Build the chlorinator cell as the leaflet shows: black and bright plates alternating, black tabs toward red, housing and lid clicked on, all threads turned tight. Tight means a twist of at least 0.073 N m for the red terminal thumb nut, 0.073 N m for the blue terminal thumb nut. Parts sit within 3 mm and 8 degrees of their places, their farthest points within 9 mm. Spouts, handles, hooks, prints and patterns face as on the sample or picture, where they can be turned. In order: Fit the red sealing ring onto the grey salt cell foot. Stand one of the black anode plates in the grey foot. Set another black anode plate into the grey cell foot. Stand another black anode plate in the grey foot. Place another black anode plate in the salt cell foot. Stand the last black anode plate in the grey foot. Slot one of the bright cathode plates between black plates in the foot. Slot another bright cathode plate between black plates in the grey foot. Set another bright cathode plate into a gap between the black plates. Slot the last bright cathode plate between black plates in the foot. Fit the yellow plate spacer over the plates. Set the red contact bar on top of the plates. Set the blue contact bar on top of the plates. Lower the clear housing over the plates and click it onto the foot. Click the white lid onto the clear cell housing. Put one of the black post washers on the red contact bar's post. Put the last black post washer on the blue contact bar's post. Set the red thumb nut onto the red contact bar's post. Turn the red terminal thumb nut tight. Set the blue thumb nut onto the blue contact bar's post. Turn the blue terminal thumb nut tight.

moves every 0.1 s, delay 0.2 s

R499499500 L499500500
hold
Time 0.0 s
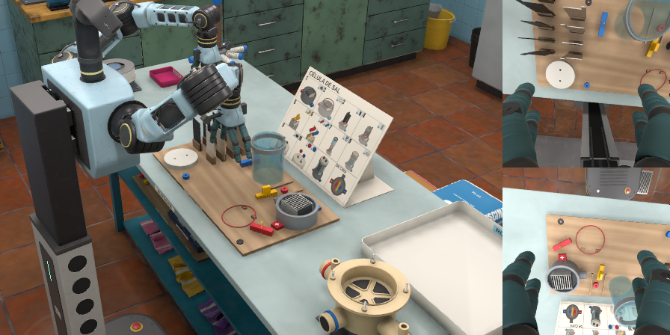C532 R484734660500600500442500581112t519434631i519566631m481566631r481434631e473655588 L465722739500600500558500419112t519566631i519434631m481434631r481566631e396678769

hold
L498499500
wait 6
R498497499 L499497500
R498490499e500491501 L499490500e501491500
R498481500e500482501 L499481499e501482499
R499473500e500475501 L498473499e501475499
R499469500e500473501 L498470499e501473499
R499471500e501473501 L498471500e501473500
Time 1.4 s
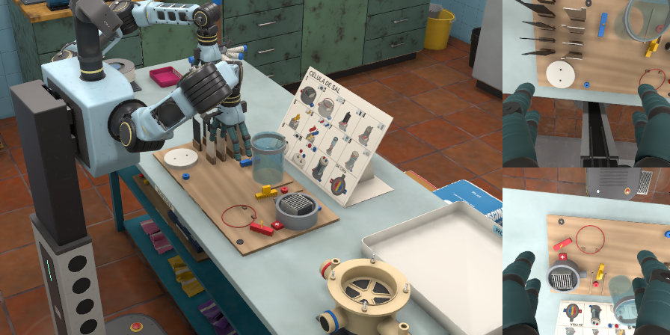C532 R484732660500600500442500581112t519434631i519566631m481566631r481434631e473653587 L466720739500600500558500419112t519566631i519434631m481434631r481566631e396676769

R499478500e502475503 L499478500e501477501
L499488500
hold
hold
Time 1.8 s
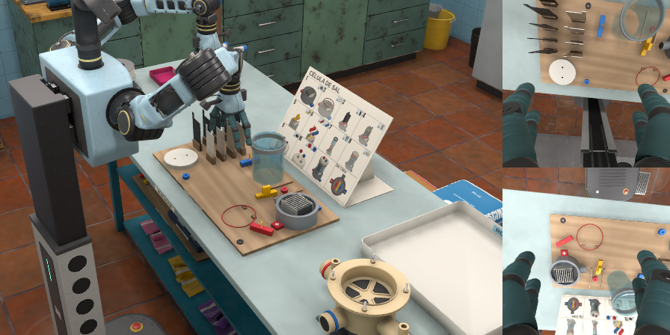C532 R484723660500600500442500581112t519434631i519566631m481566631r481434631e473645587 L465711739500600500558500419112t519566631i519434631m481434631r481566631e396668769

hold
R498499499
hold
hold
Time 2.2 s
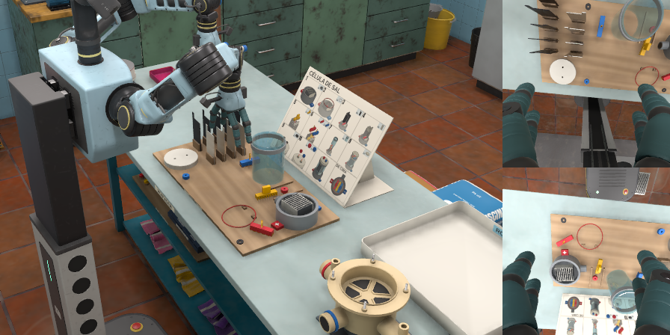C532 R485722660500600500442500581112t519434631i519566631m481566631r481434631e473643588 L466710739500600500558500419112t519566631i519434631m481434631r481566631e396666769

B500499497
B501496488
B503492474
B505487459
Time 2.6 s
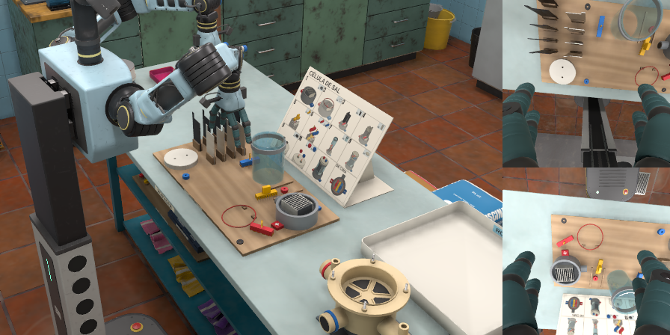C532 R484722659500600500442500582112t519434631i519566631m481566631r481434631e473643587 L466710738500600500558500418112t519566631i519434631m481434631r481566631e396666769

B506482446
B507479437
B507477430
B507476427
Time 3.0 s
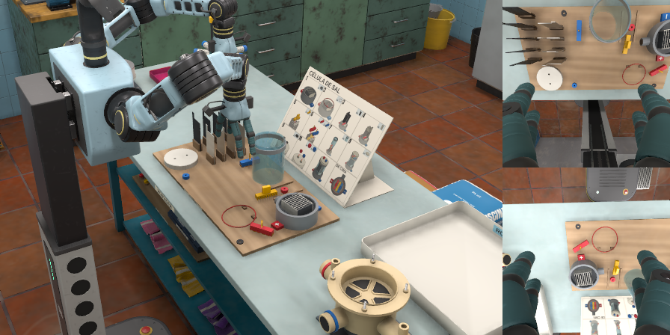C532 R488722646500600500452500587112t519434631i519566631m481566631r481434631e469643574 L479710726500600500548500413112t519566631i519434631m481434631r481566631e413666763

B507476426
B507478430
B507480436
B506482445
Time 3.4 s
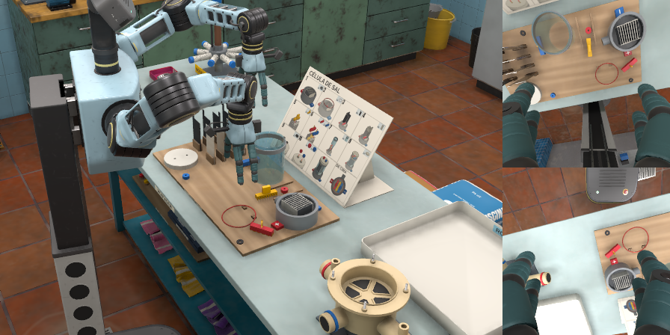C532 R492722611500600500474500597112t519434631i519566631m481566631r481434631e458643551 L502710692500600500526500403112t519566631i519434631m481434631r481566631e443666747

B505486457
B503491471
B501496485
hold
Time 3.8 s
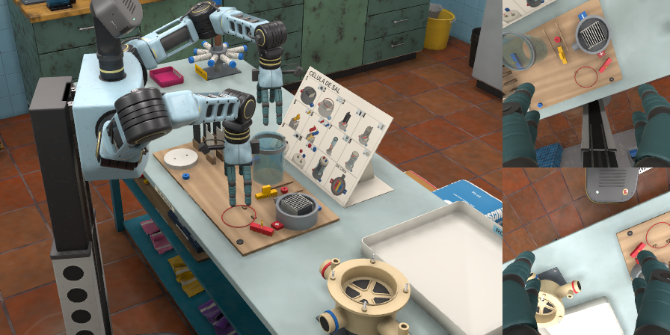C532 R491722592500600501488499599112t519434631i519566631m481566631r481434631e446643534 L512710670500600500512500401112t519566631i519434631m481434631r481566631e464666731

hold
hold
hold
hold
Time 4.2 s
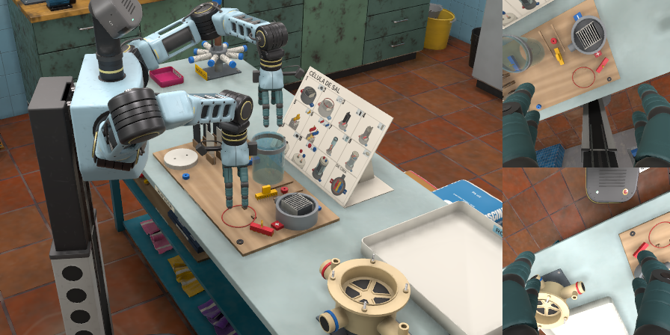C532 R489722590500600500490500600112t519434631i519566631m481566631r481434631e444643532 L513710668500600500510500400112t519566631i519434631m481434631r481566631e467666728

hold
hold
hold
hold
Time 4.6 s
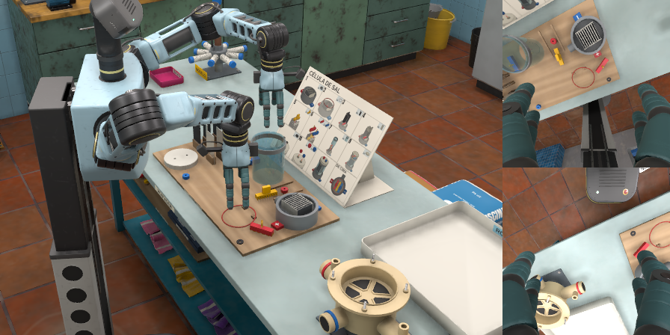C532 R490722589500600500490500600112t519434631i519566631m481566631r481434631e444643532 L513710667500600500510500400112t519566631i519434631m481434631r481566631e467666728

hold
hold
R498500491 L496507499500502500500t500498500i500502500m500502500r500497500
R496500481 L493517499500504500500t500488500i500512500m500512500r500488500
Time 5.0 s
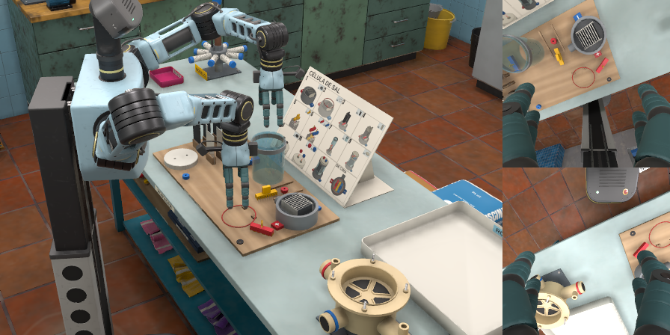C532 R490722589500600500490500600112t519434631i519566631m481566631r481434631e444643532 L513710667500600500510500400112t519566631i519434631m481434631r481566631e467666728

R494501468 L488530497500507500500t500488500i500512500m500512500r500488500
R493502459 L484542496500509500500t500489500i500511500m500511500r500489500
R492502453 L480552494500512500500t500489500i500511500m500511500r500489500
R491503450 L478560494500513500500t500489497i500511499m500511499r500489498
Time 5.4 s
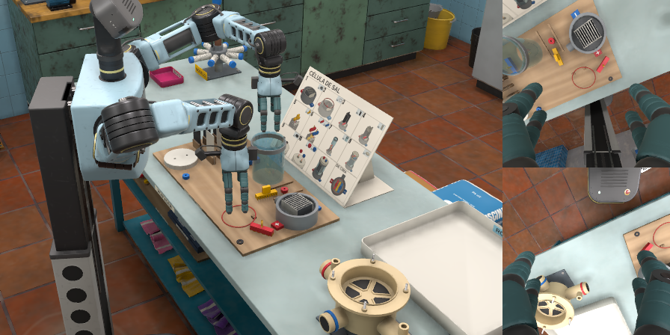C532 R489722583500600501490499600112t519434631i519566631m481566631r481434631e441646528 L511716667500600500505500400094t519555631i519444631m481444631r481556631e467668729

R490503449 L476564494500514500500t500489492i500511495m500511495r500489494
R487503450 L476566494499514500500t500485485i500511488m500511488r500488487
R484503451 L475566494499515500500t500485484i500516483m500516483r500484483e503527502
R481503452 L475566494499515500500t500488487i500514484m500514484r500486485e503524500
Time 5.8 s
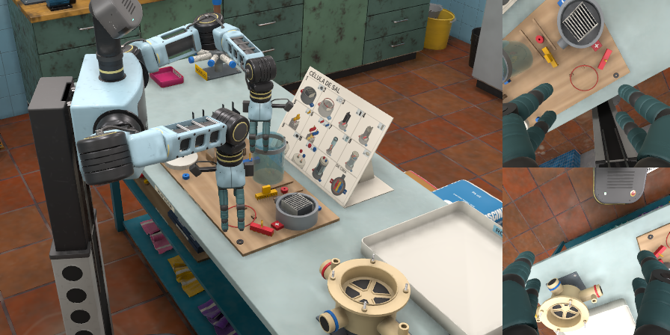C532 R487723569500600501491499600112t519434631i519566631m481566631r481434631e430657518 L506732665500600501493501400071t519543628i519455630m481455630r481545630e468675731

R477502452 L475566494499515500500t500491491i500511488m500511488r500489489e504527497
R474502453 L475566494500515500500t500492495i500509492m500509492r500491493e505527495
R471502454 L475566494500515500500t500491498i500508496m500508496r500492496
R468502457 L475567494500515500500t500495499i500510498m500510498r500491498
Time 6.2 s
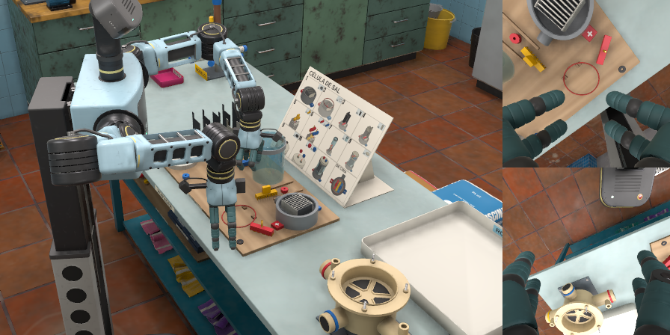C532 R482724552500600501490499599112t519434631i519566631m481566631r481434631e415658518 L498756662500600500475500403036t519525610i519473612m481473612r481527612e469684732

R465502459 L475566494499515500500t500495500i500506499m500506499r500494499
R462502462e455505515 L476566494499515499500t500496500i500505500m500505500r500495500
R460502465e454517512 L477561495499514499500t500498499i500502499m500502499r500498499
R458502467e454527511 L480555495499512499500t500495497i500508496m500508496r500492496
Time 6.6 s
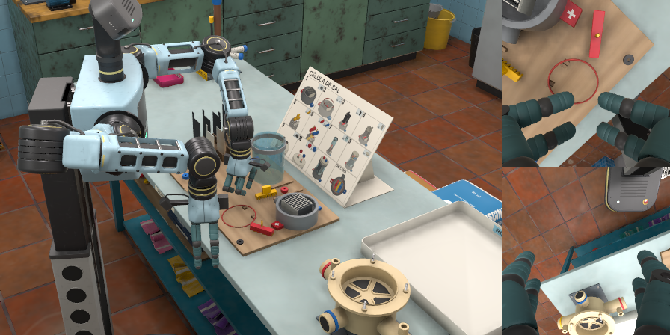C532 R472725538500600501490499600112t519434631i519566631m481566631r481434631e400655523 L490777660499600500460500408020t519518609i519482609m481482609r481518609e471693729

R455502469e454533514 L485543496500509499500t500498500i500502499m500502499r500498499
R454502471e455537516 L489532498500506500500t500496498i500506497m500506497r500494497
R454502474e458550515 L494519500t500501502i500499502m500499502r500502502
R455502476e466581509
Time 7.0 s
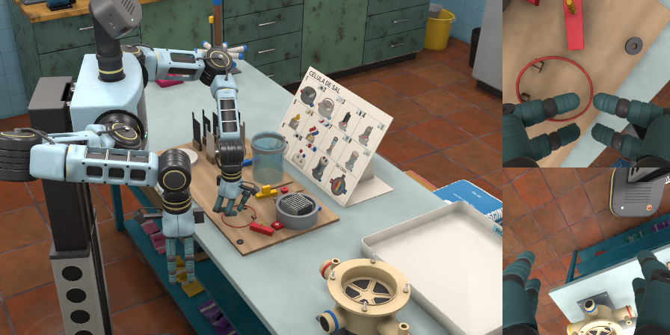C532 R460726527501600501490499600112t519434631i519566631m481566631r481434631e385662527 L485794658500600500448500414011t519514608i519486607m481486607r481513607e471702725

R461502480e481599504
R469503484e500606500
R480502490e510579499 Lt500501500
hold
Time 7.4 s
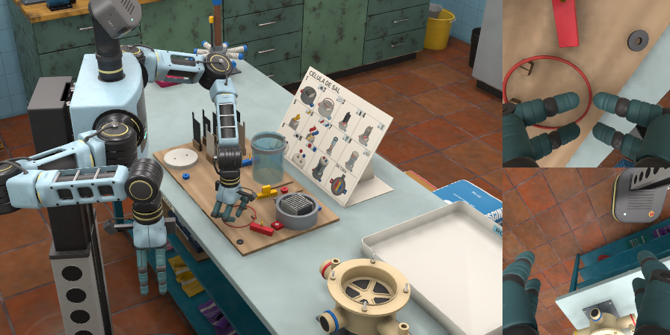C532 R448726520501600500490500600112t519434631i519566631m481566631r481434631e373683531 L484798658500600500447500415012t519514609i519486609m481486609r481515609e471705723

R496500499
hold
hold
hold
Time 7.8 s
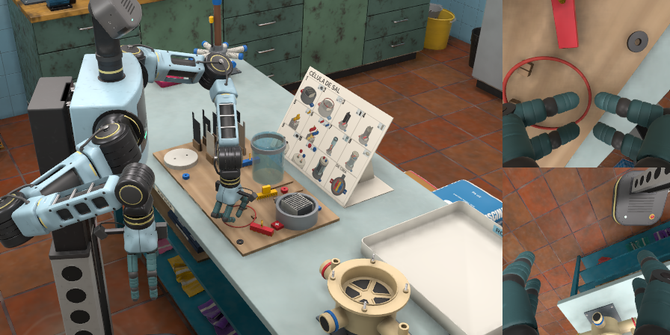C532 R444727517500600500490500600112t519434631i519566631m481566631r481434631e374702531 L484798658500600500447500415013t519515609i519486609m481486609r481515609e471705723

hold
hold
R498499502
Re502505500 L498499501
R497498502
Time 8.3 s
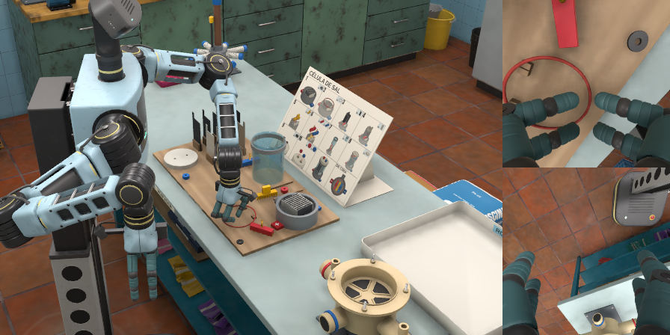C532 R443727517500600500490500600112t519434631i519566631m481566631r481434631e375703531 L484798658500600500447500415013t519515609i519486609m481486609r481515609e471705723

hold
R498499501
L499500501
hold
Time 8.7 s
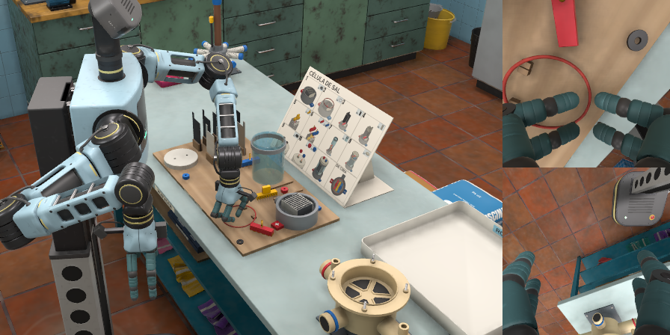C532 R443727517500600500491500600112t519434631i519566631m481566631r481434631e375704531 L484797658500600500447500415013t519515609i519486609m481486609r481515609e471705723

hold
L498507501
L498514500499500499500
L498519500
L499520500
L499517501
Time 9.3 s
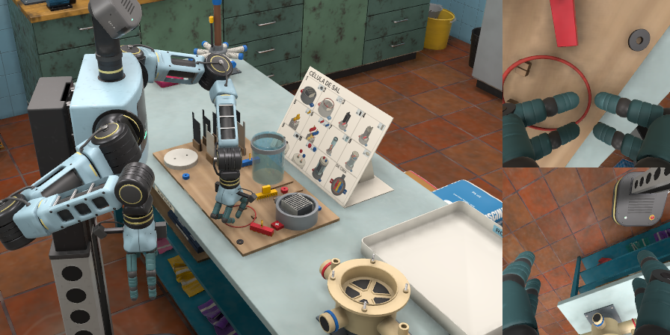C532 R443727517500600500491500600112t519434631i519566631m481566631r481434631e375704531 L483799658500600500447500415013t519515609i519486609m481486609r481515609e471706723

L499513501
L499508501
hold
Li500499500
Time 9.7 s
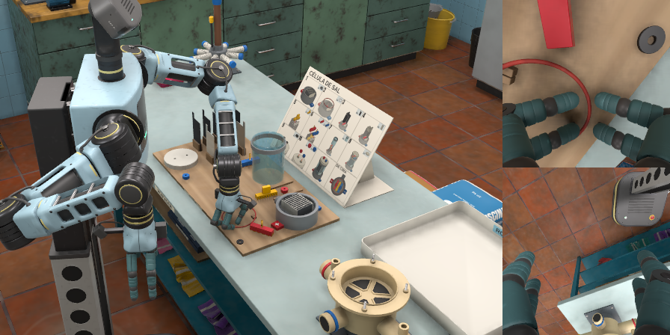C532 R443727517500600500491500600112t519434631i519566631m481566631r481434631e375704531 L483805658500600500447500415013t519515609i519486609m481486609r481515609e470709722

Lm500499501
Li500499501
hold
Lt500496501i500504501m500504501r500496501
hold
Lt500495501i500505501m500504501r500496501
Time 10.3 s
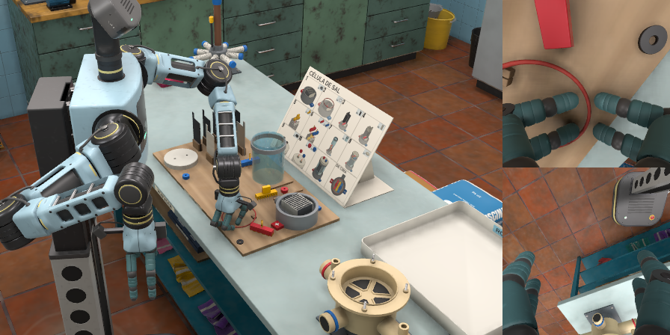C532 R443727517500600500491500600112t519434631i519566631m481566631r481434631e375704531 L483805658500600499447500415013t519515609i519485608m481485608r481515608e470709721

Lt500495500i500505500m500505500r500495500
Lt500495500i500505500m500505500r500495500
Lt500495500i500505500
Lt500495501i500504501m500504501r500496501
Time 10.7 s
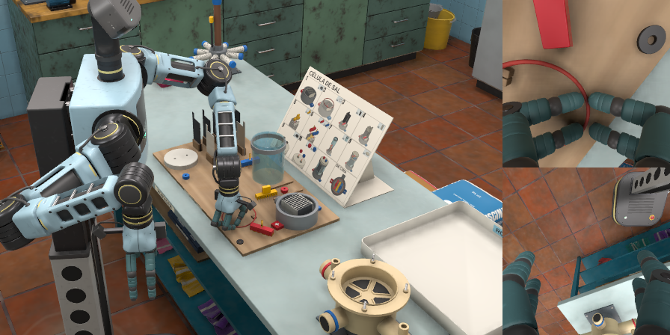C532 R443727517500600500491500600112t519434631i519566631m481566631r481434631e375704531 L483805658501600499447500415002t519509609i519491609m481490608r481510608e470709721

Li500504501m500504501r500496501
Lt500495500i500505500m500505500r500495500
Lt500495500m500505500r500495500
Lt500495499i500506499m500506499r500494499
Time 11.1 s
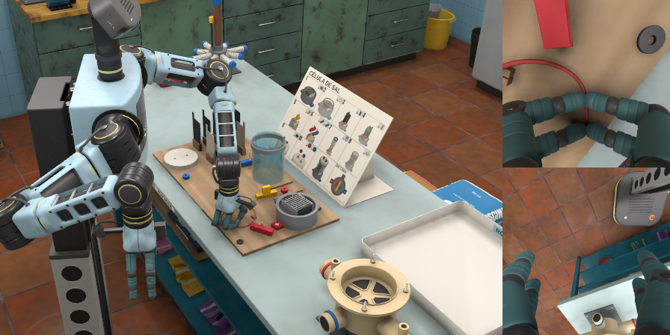C532 R443727517500600500491500600112t519434631i519566631m481566631r481434631e375704531 L483805658501600499447500415000t519505610i519493610m481493610r481507610e470709722

Lr500494499
Lt500498498i500503498m500503498r500498498
Lt500492493i500511491m500511491r500490491
Lt500487488i500518483m500518483r500482483
Lt500484484i500522477m500522477r500478477
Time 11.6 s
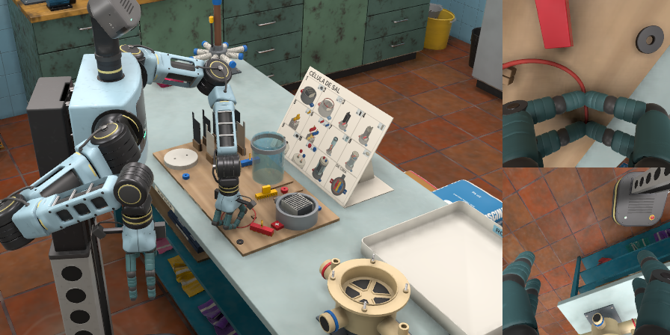C532 R443727517500600500491500600112t519434631i519566631m481566631r481434631e375704531 L483805658501600499447500415000t519504611i519493611m481494611r481506611e470709722

L499502501m500521478
L499498501
L499492501t500485486
L499487501
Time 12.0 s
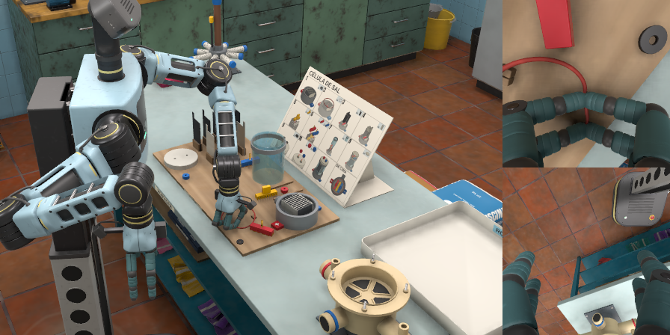C532 R443727517500600500491500600112t519434631i519566631m481566631r481434631e375704531 L483805658501600499447500415000t519503609i519493609m481495609r481505609e470709722

L499482501
L499480501
L499476501
L499468501
